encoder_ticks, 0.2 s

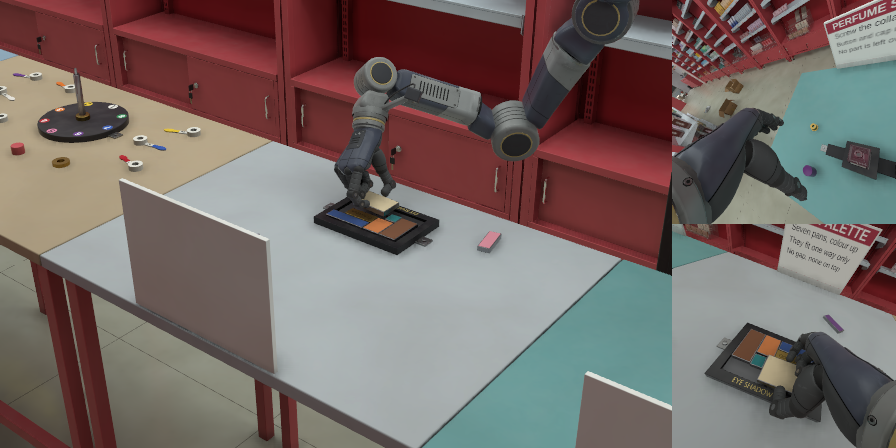R joints 83 33 -27 82 55 -93 -28, 382 -511 847, 7 37 -93, 98 -18 0, 27, tips 16 18 107, 16 75 108, 7 45 63, -10 43 56, -22 42 51. L joints -28 81 53 95 -66 -92 -20, 539 329 1088, 3 0 -100, -81 -58 -2, 96, tips 15 12 123, 21 -106 124, 4 -106 125, -13 -107 122, -28 -104 102. Torso joints 546. Base. Camera 1800 213 1695, -76 -43 -49, -49 87 -2
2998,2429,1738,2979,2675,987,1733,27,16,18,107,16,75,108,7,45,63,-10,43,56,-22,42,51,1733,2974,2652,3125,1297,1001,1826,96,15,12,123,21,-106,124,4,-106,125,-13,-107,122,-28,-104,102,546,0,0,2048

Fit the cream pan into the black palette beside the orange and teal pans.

2999,2423,1744,2965,2684,993,1728,12,17,24,106,17,69,106,7,44,63,-10,43,56,-21,41,51,1734,2974,2652,3125,1297,1001,1825,96,15,12,123,21,-106,124,4,-106,125,-13,-107,122,-28,-104,102,546,0,0,2048
